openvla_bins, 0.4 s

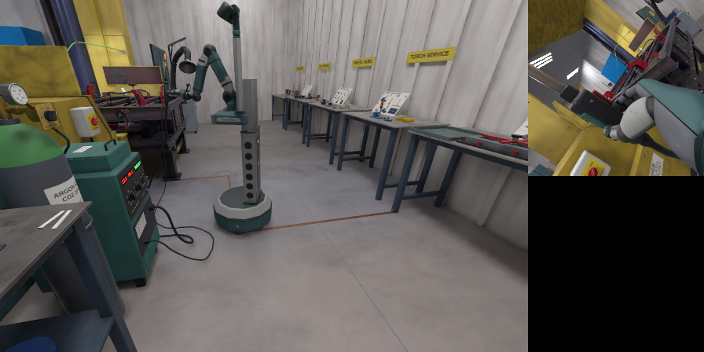R -785 -691 1783, -89 5 -45, -44 -37 82, 35, tips 13 23 124, 20 71 125, 3 74 126. Base. Camera 1296, 0 -91 -41

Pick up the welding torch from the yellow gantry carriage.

129 126 132 127 128 128 52 128 128 128 128 128 128 128 128 128 24 126 133
